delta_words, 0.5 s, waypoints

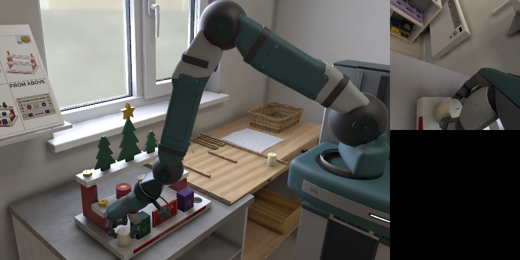R -170 583 755, -3 98 19, -100 -1 -9, 18, tips 15 25 124, 15 70 125, 7 44 63. Base. Camera 1439, 1 35 94, 100 -3 0

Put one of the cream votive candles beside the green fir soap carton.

R down 4 tipaway 0 close 14t500507499i500494499m500500500 B500500500
